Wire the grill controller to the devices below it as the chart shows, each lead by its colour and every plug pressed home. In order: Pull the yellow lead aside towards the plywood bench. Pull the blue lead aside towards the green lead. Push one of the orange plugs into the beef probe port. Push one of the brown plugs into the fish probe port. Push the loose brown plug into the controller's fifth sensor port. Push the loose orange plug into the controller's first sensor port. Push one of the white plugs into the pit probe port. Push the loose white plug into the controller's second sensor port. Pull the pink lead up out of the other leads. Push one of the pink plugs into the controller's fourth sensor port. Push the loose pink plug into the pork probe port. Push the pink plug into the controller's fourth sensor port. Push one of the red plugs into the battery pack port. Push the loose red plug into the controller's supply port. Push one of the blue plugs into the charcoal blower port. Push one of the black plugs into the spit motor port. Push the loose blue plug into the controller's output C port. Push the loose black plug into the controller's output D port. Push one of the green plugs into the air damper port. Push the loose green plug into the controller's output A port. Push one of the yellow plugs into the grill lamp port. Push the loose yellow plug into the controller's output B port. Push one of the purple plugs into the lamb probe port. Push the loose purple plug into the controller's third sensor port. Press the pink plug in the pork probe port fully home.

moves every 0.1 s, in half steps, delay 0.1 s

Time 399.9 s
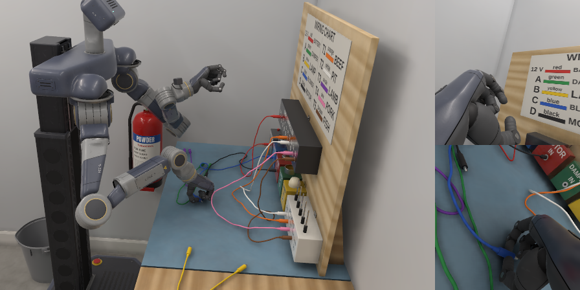C524 R496698560500600499587501549000t516537605i519557607m507544568r491541560l479541555e421667493 L514600618599514497487573432011t518472606i518434608m506457574r490460566l478461560e466664661

Rm500500497r499501497l500500498
R498498502
R498488502m500501498l500501498
R500476502
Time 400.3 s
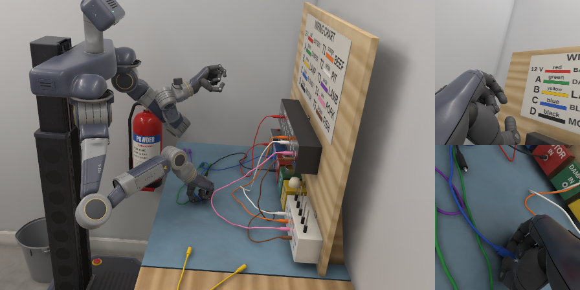C524 R496698560500600499587501549000t517537605i519557607m507544564r490541557l479541552e421667493 L514600618599514497487573432011t518472606i518434608m506457574r490460566l478461560e466664661

R503462506500498500500r500501499l500501499
R509452511500494500500
R518442520500488500500
R525436528500482500500
